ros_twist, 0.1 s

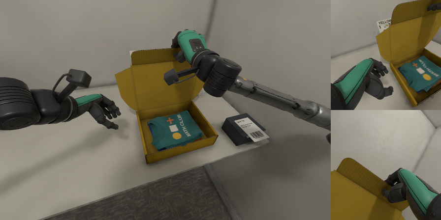R 581 -116 336, 83 13 -54, 53 10 84, 0, tips 15 42 122, 20 55 124, 4 56 124, -13 56 122, -28 62 110. L 439 100 185, 2 -47 -88, -100 -7 1, 41, tips 15 -19 124, 21 -75 125, 4 -75 125, -13 -75 122, -27 -77 110. Base. Head -9 34. Camera 151 -13 478, 72 -12 -68, -15 -99 2

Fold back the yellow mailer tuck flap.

right_twist: {linear: {x: -0.015, y: -0.003, z: -0.012}, angular: {x: 0.04, y: -0.32, z: 0.01}}
right_gripper: {position: 0.000}
right_thumb: {thumb_x: 0.000, thumb_y: 0.000, thumb_z: 0.000}
right_index: {index_x: 0.000, index_y: 0.000, index_z: 0.000}
right_middle: {middle_x: 0.000, middle_y: 0.000, middle_z: 0.000}
right_ring: {ring_x: 0.000, ring_y: 0.000, ring_z: 0.000}
right_little: {little_x: 0.000, little_y: 0.000, little_z: 0.000}
left_twist: {linear: {x: 0.000, y: 0.000, z: 0.000}, angular: {x: 0.00, y: 0.00, z: 0.00}}
left_gripper: {position: 0.041}
left_thumb: {thumb_x: 0.000, thumb_y: 0.000, thumb_z: 0.000}
left_index: {index_x: 0.000, index_y: 0.000, index_z: 0.000}
left_middle: {middle_x: 0.000, middle_y: 0.000, middle_z: 0.000}
left_ring: {ring_x: 0.000, ring_y: 0.000, ring_z: 0.000}
left_little: {little_x: 0.000, little_y: 0.000, little_z: 0.000}
cmd_vel: {linear: {x: 0.000, y: 0.000}, angular: {z: 0.00}}
head: {pan: 0.00, tilt: 0.00}
